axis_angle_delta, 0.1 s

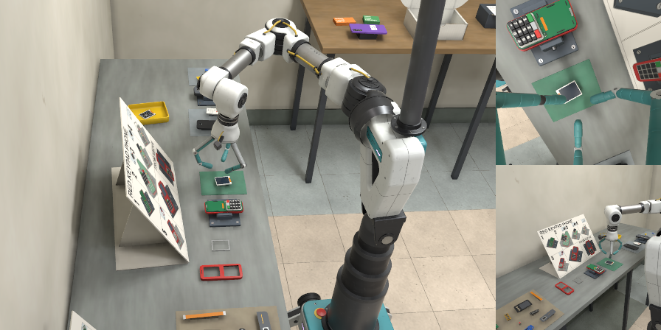R 438 -264 34, 8 -4 -100, 57 -82 7, 47, tips 0 -30 168, 26 15 167, -27 15 168. Camera 666 1150 1266, -17 -75 -64, -98 16 7

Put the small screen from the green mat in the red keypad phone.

position: -1.0 1.6 -1.7; rotation: 0.38 0.87 -0.31 4.8; gripper: 4.7; thumb: 0.0 0.0 0.0; index: 0.0 0.0 0.0; middle: 0.0 0.0 0.0
